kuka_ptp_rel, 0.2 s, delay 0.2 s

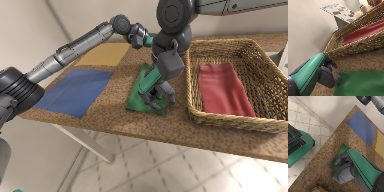R joints 137 12 -103 98 119 -66 -19, 436 88 829, 4 -36 -93, -14 92 -37, 13, tips 15 27 125, 15 66 126, 6 44 74, -10 40 66, -21 39 59. L joints 97 53 -69 95 95 -51 -16, 654 130 828, 15 -19 -97, -60 77 -24, 15, tips 15 -25 124, 15 -68 125, 6 -43 74, -9 -40 65, -21 -39 59. Torso joints 83. Base. Head 22 28. Camera 242 35 1097, 59 33 -73, 35 -93 -14

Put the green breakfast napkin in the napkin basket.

R: PTP_REL {A1 -0.67, A2 -0.33, A3 1.90, A4 -1.53, A5 0.72, A6 0.59, A7 -0.36}
R: GRIP(18.1)
L: PTP_REL {A1 0.73, A2 0.14, A3 1.49, A4 -1.88, A5 3.56, A6 -3.94, A7 -4.36}
L: GRIP(17.6)
